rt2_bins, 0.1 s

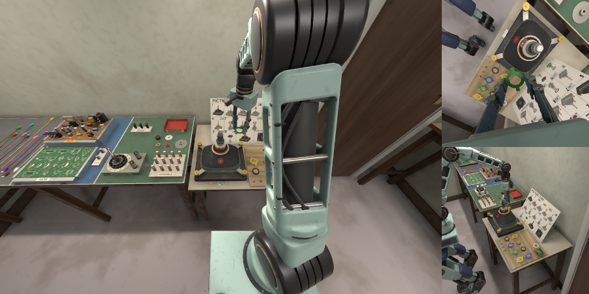R 524 45 291, 0 -1 -100, 62 79 -1, 45. Base. Camera -2 135 752, 66 0 -75, 0 -100 0

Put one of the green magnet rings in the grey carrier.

0 127 144 135 129 128 114 178 128 128 128
